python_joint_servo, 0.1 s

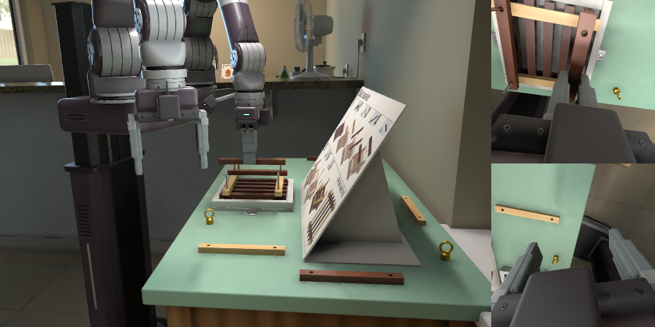R joints 41 15 21 116 1 27 14, 304 -399 173, 1 0 -100, -82 -57 -1, 94. L joints -47 27 36 85 0 33 58, 338 -104 116, -1 1 -100, 20 -98 -1, 15. Torso joints 780. Base. Camera 647 -975 338, -34 91 -25, 94 34 -2
right.servo_j([0.712, 0.269, 0.369, 2.032, 0.009, 0.463, 0.239])
right.gripper.move(0.094)
left.servo_j([-0.812, 0.466, 0.621, 1.480, -0.002, 0.581, 1.012])
left.gripper.move(0.015)
torso.move(0.780)
base.move(0.000, 0.000, 0.000)

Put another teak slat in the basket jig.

left.servo_j([-0.815, 0.483, 0.613, 1.462, -0.001, 0.591, 1.037])
left.gripper.move(0.000)
